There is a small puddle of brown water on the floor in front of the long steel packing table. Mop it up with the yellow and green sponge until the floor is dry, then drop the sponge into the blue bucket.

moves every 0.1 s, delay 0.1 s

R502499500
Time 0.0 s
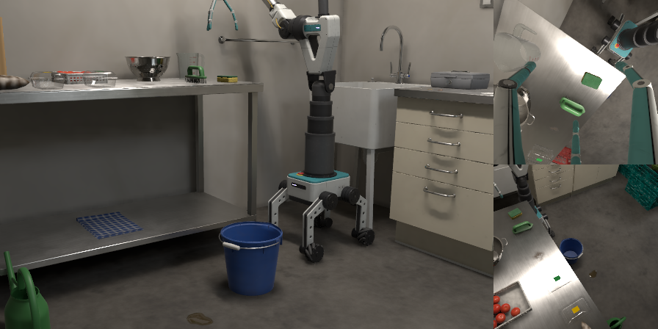C512 R463474947500600500561500421175t500404700i583548700m417548700e512405999

R503505496500499500500t500506500i495497500m505497500
R506514491500498500500t500509500i494496500m506496500
R509528483500497500500t500512504i484491505m516491505
R512540477500496500500t500501500i499500500m501500500
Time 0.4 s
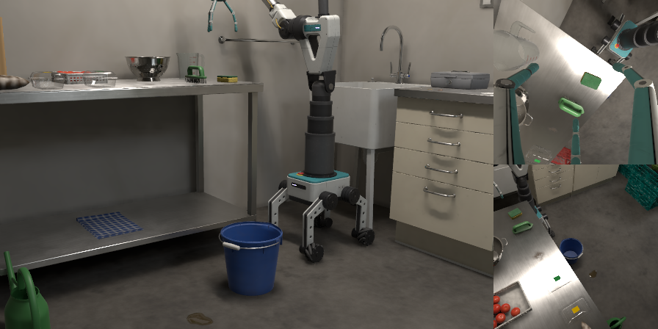C512 R464478944501600500562499422161t500413701i575543701m425543701e511405999

R515549472500496500500t500500499i501501499m499501499
R516553470500496500500t500516501i481489502m519489502
R517555469500496500500t500499499i502501498m498501498
R517555469499496500500t500504500i496498500m504498500e471514481
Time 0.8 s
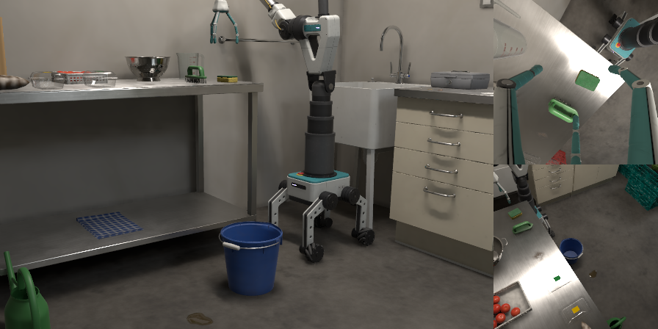C512 R469495935501600501566500425136t500423702i563537703m437537703e506405999

R516552472499496501500t500492498i511506497m489506497e469519483
R514546476499496500500e472518484
R511537481499496500500t500496499e479512484
R509528485499496500500e485508487
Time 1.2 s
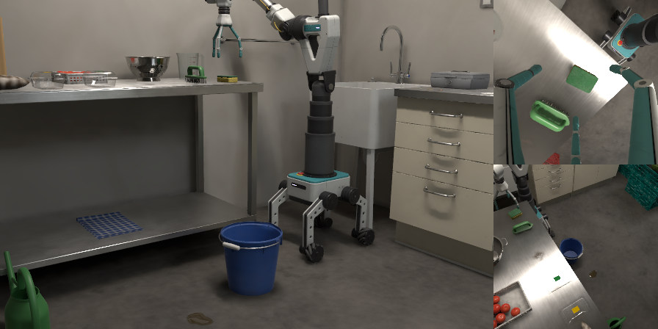C512 R473511927501600501569500428157t500415700i573542700m427542700e497409999

R506518490
R504509495
hold
hold
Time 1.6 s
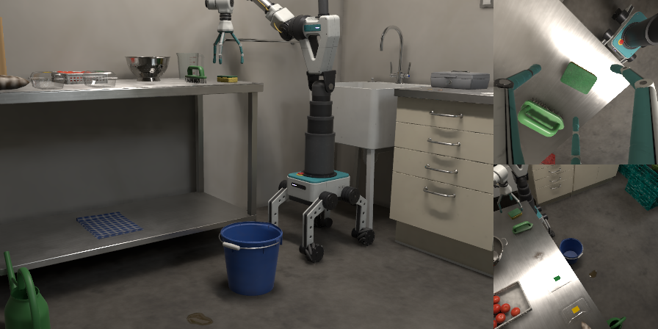C512 R474516924500600500571500430157t500415700i574542700m426542700e495410999

hold
hold
hold
hold
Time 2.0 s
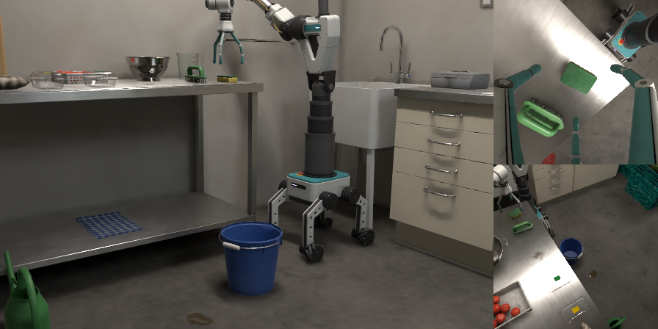C512 R474516924500600500571499430157t500415700i574542700m426542700e495410999

R503498499
hold
hold
R502498500
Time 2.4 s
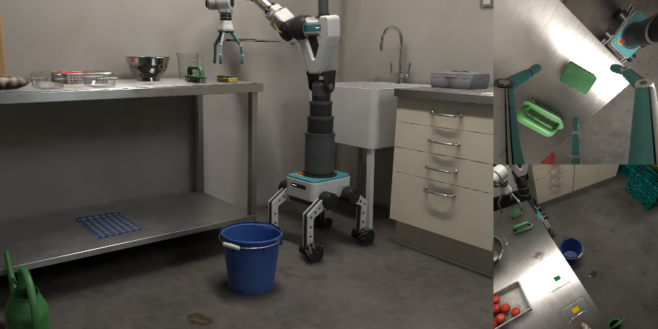C512 R474516924500600500571499430157t500415700i574542700m426542700e495410999

hold
hold
R501501500
R501511500t500506500i496498500m504498500
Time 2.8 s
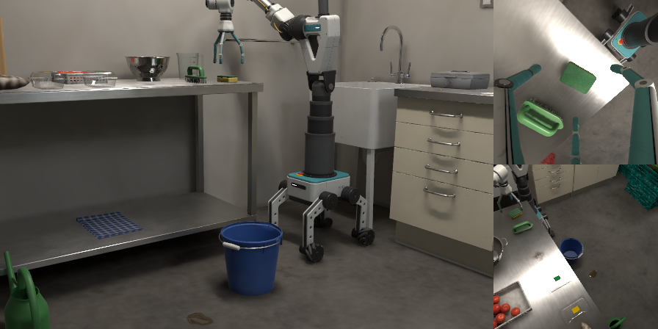C512 R474516924500600500571499430157t500415700i574542700m426542700e495410999

R501523500t500512500i491495500m509495500
R501535501t500512500i491495500m509495500e484516495
R500540500t500511500i491495500m509495500e478525497
R500538501t500512500i491495500m509495500e479526498
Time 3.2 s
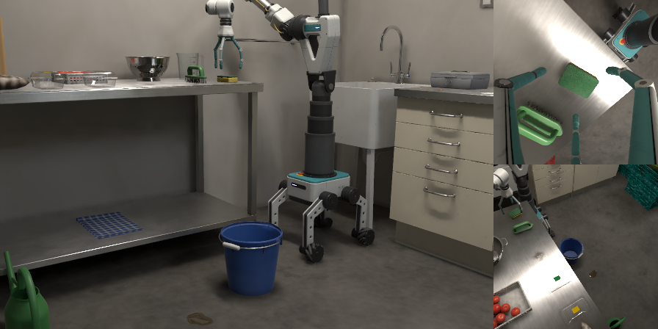C512 R474526924501600500571500430133t500429700i564537700m436537700e491413999

R501533500t500512500i491495500m509495500e483521498
R502524500t500512500i491495500m509495500
R502517500t500512500i491495500m509495500
Rt500512500i491495500m509495500
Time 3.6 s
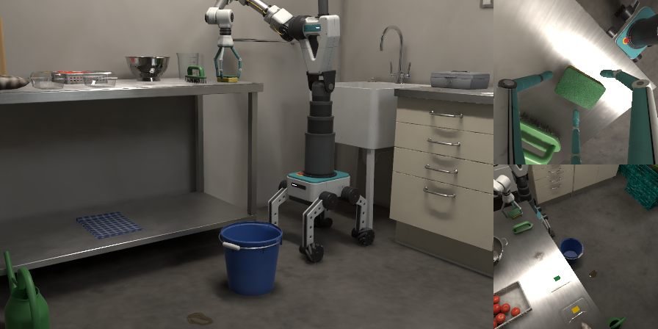C512 R474535924501600500571499430104t500445700i552530700m448530700e486418999

R501504500t500512500i491494500m509494500
Rt500512500i490494500m510494500
Rt500512500i490494500m510494500
Rt500505500i490494500m510494500
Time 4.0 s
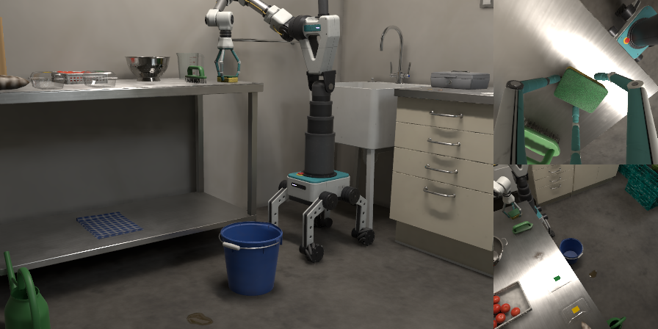C512 R474537924500600500571499430074t500461700i540523700m460523700e486419999

Ri498499499m502499499
Rt500509498i490494498m510495498
Rt500517497i482490496m518490496
Rt500519496i478487495m522488495
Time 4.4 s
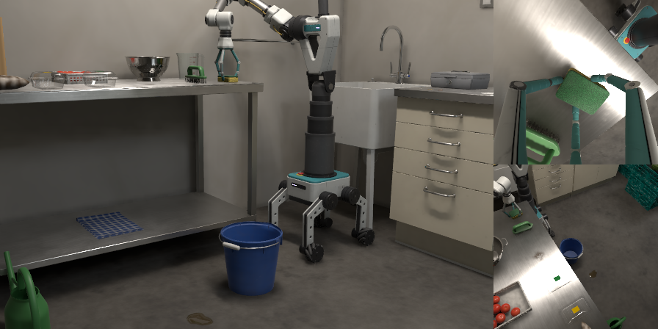C512 R474537924500600500571499430058t500468699i533518699m468519699e486419999

Rt500516497i480489496m519489496
Rt500511498i486492497m514492497
Rt500507500i491496499m508495499
Rt500504500i495497500m505497500
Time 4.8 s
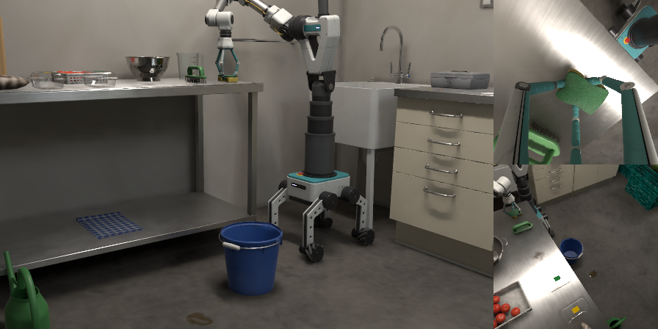C512 R474537924500600500571499430044t500476698i527515698m474515698e486419999

Rt500503500i496498500m503498500
Rt500502500i496498500m504498500
Rt500502500i497498499m503498499
Rt500502500i497498499m503498499
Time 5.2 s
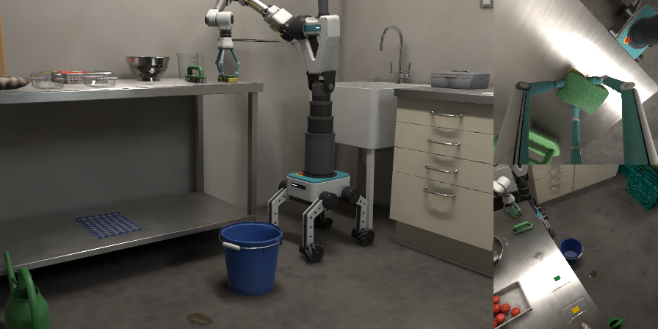C512 R474537924500600500571499430051t500473699i530517700m470517700e486419999

hold
Rt500502500i496498500m504498500
R502492500m504498500
R502482500i496498499
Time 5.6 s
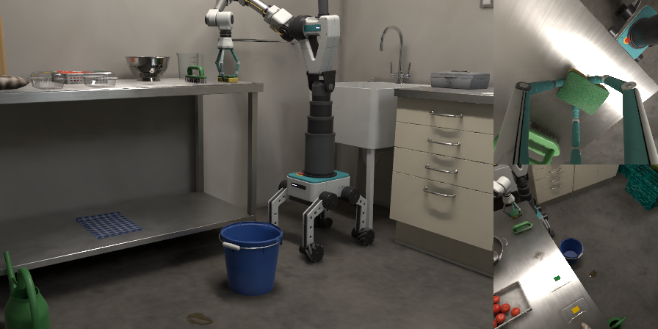C512 R474536924500600500571499430056t500471700i532519700m468519700e486418999

R501467500
R501453500i496497499m504497499
R501444500
R502440500
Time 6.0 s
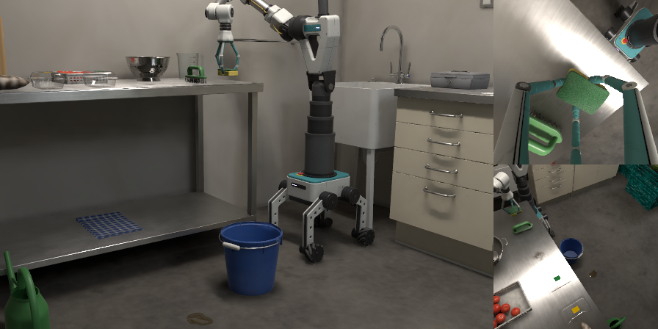C512 R474523924500600499571499430056t500471700i532519700m468519700e491415999

R502446500e514491513
R501455499e510494510
R501470500
R501483500
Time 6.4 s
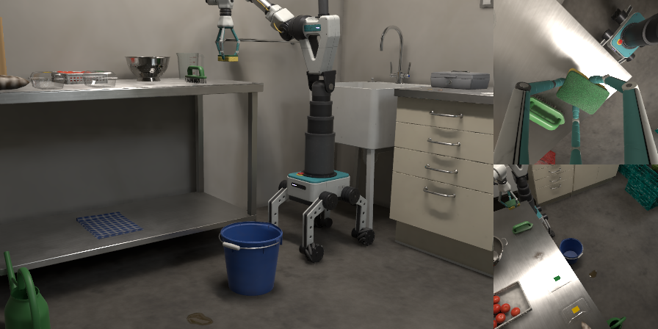C512 R474508924500600499571499430056t500471700i532519700m468519700e495411999

hold
hold
hold
hold
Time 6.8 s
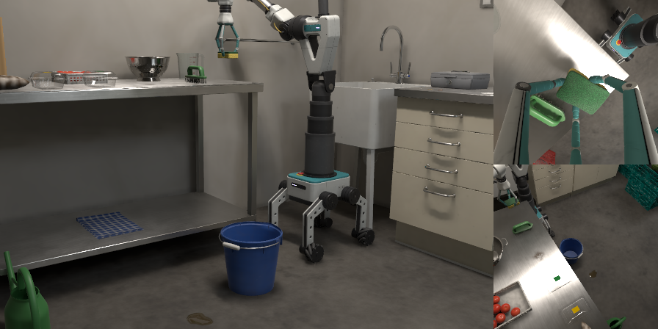C512 R474507924500600500571499430056t500471700i532519700m468519700e496411999

B500502499
B501506497
R502499499 B503511495
B504517492
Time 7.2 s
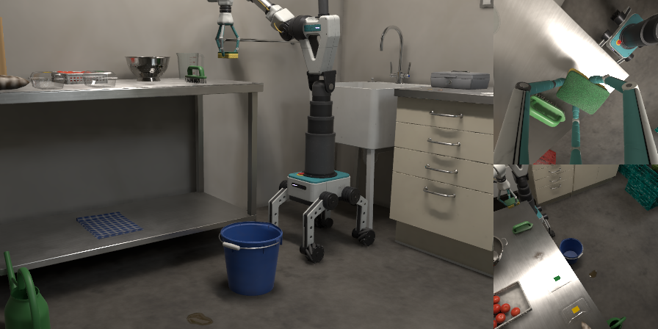C512 R474507924501600499570499429056t500471700i532519700m468519700e497411999

B505523490
B506528487
B508533485
B509537483
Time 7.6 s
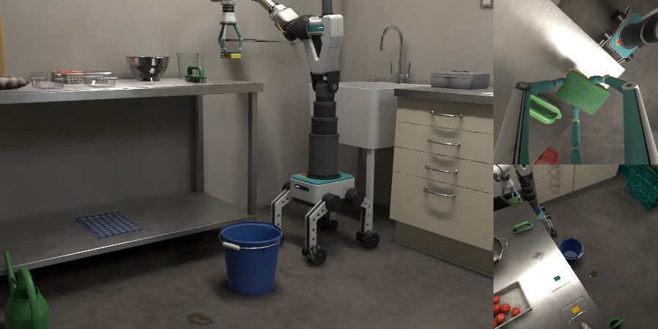C512 R479507917500600500568499426056t500471700i532519700m468519700e505410999

B510542481
B511546478
B512550476
B513554475
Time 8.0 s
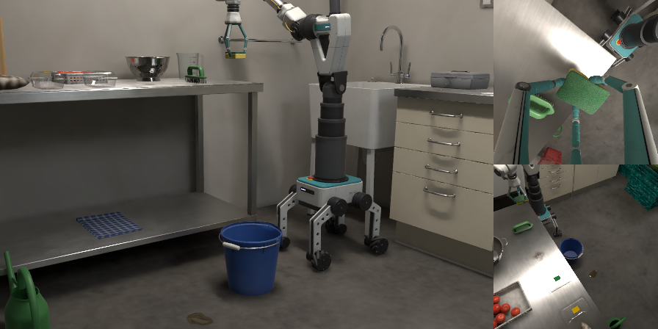C512 R486507907500600499563499422056t500471700i532519700m468519700e517410987

B514557474
B515560472
B516563470
B517566469
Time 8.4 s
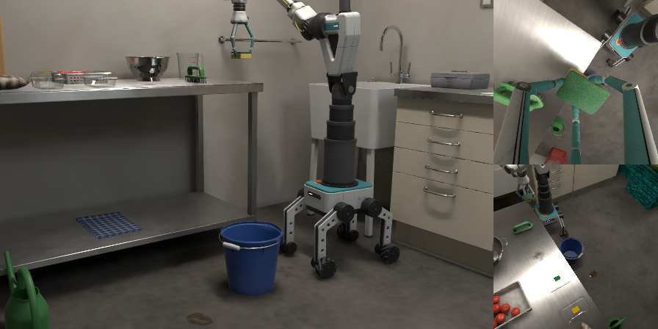C512 R495507890500600499555499417056t500471700i532519700m468519700e531410969

B517568468
B517570468
B518571467
B519572467
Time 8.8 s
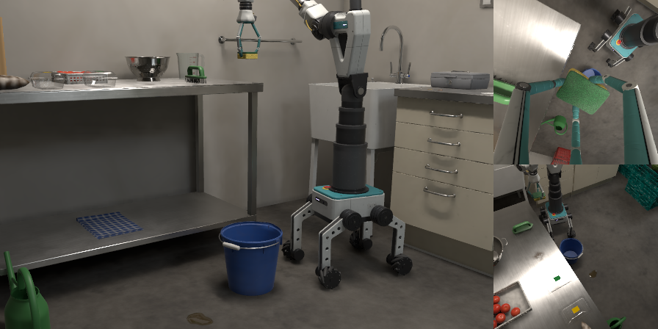C512 R501507874500600499548499412056t500471700i532519700m468519700e546411947

B519572466
B518572466
B518572466
B518572467
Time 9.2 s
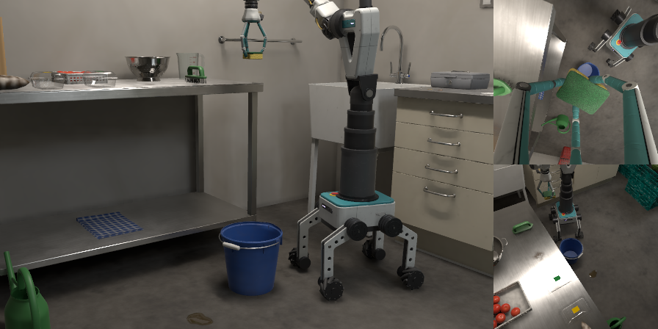C512 R508507852500600499537499407056t500471700i532519700m468519700e559411923

B518570468
B517568468
B516566469
B516564470
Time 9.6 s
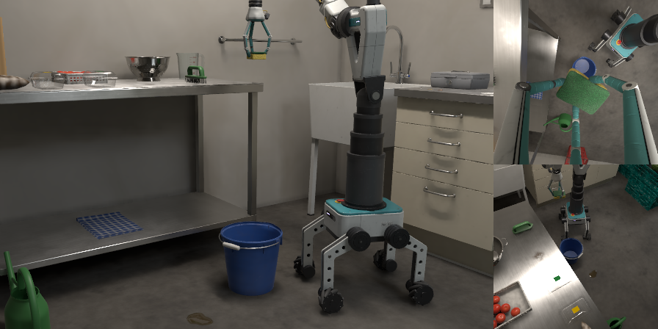C512 R511507835500600499529499404056t500471700i532519700m468519700e570411899

B515562471
B515559473
B514555475
B513551476
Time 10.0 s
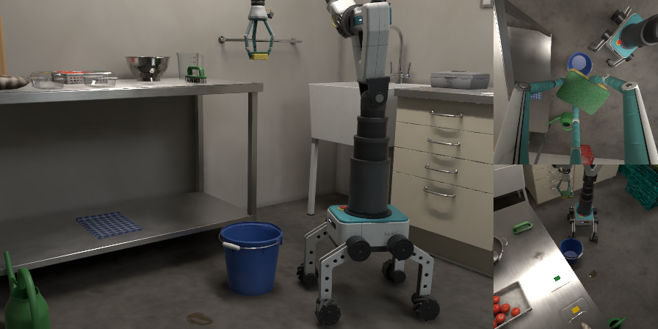C512 R513506819500600500521500402056t500471700i532519700m468519700e577411878

B511547477
B510543480
B509539482
B508534484
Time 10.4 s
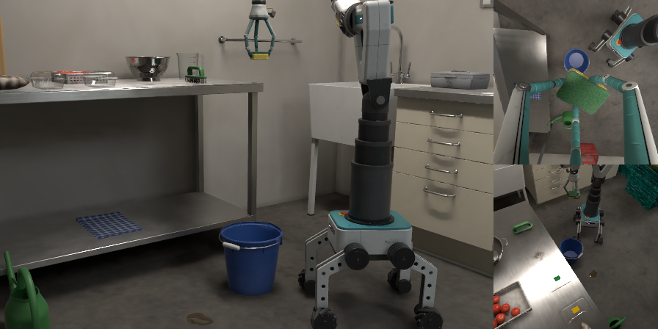C512 R513507807500600499515499401056t500471700i532519700m468519700e581411861

B507529487
B506523489
B504518491
B503513494
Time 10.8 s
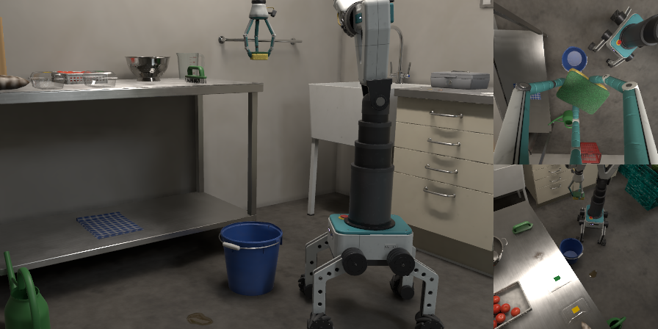C512 R513507800500600500512500401056t500471700i532519700m468519700e583411852

B502508497
B501504499
B504507500
B511516499
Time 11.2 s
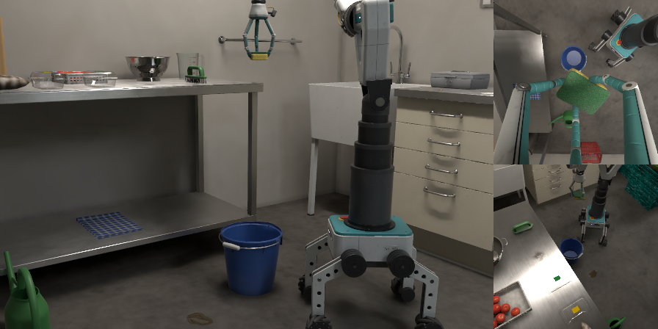C512 R513507798500600499511499401056t500471700i532519700m468519700e582411850

B518527499
B524537499
B529545499
B533550498
